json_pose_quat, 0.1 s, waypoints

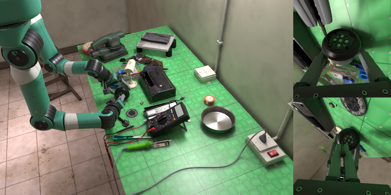R 299 -58 76, 44 82 -37, -81 19 -56, 5. L 323 33 35, 48 16 -86, -87 24 -44, 69. Base. Camera 138 -986 923, 22 70 -68, 94 -34 -5
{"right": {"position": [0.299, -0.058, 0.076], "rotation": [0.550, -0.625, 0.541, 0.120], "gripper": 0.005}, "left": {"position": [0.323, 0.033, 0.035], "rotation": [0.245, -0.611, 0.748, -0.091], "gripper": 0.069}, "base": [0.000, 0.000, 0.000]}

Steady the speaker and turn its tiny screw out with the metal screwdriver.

{"right": {"position": [0.303, -0.060, 0.076], "rotation": [0.438, -0.456, 0.704, 0.324], "gripper": 0.000}, "left": {"position": [0.322, 0.032, 0.031], "rotation": [0.249, -0.608, 0.749, -0.088], "gripper": 0.060}}
